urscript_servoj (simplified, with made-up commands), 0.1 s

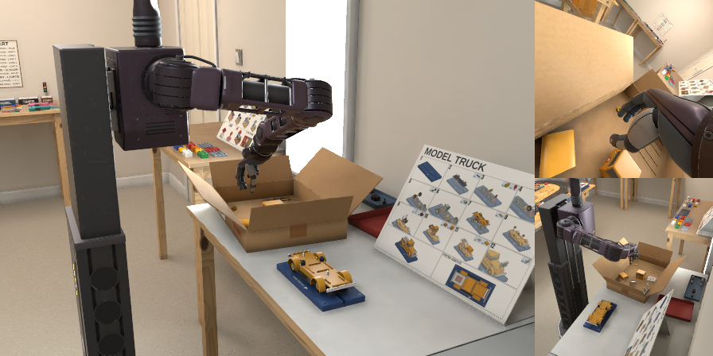R joints 83 9 -116 101 85 -29 -12, 342 140 108, -1 0 -100, -22 97 0, 29, tips 13 19 104, 20 60 105, 5 60 105, -9 34 55, -18 33 50. Torso joints 742. Base. Camera -217 -1262 575, 39 88 -28, 91 -41 -1
servoj([1.4436, 0.1613, -2.0220, 1.7666, 1.4818, -0.5048, -0.2118])
rq_move(163)
set_thumb([0.013, 0.019, 0.104])
set_index([0.020, 0.060, 0.105])
set_middle([0.005, 0.060, 0.105])
set_ring([-0.009, 0.034, 0.055])
set_little([-0.018, 0.033, 0.050])
set_torso([0.742])
set_base([0.000, 0.000, 0.0000])

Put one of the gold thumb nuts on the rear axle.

servoj([1.3724, -0.0031, -1.9722, 1.5618, 1.6241, -0.5627, -0.4254])
rq_move(162)
set_index([0.020, 0.061, 0.105])
set_middle([0.005, 0.061, 0.105])
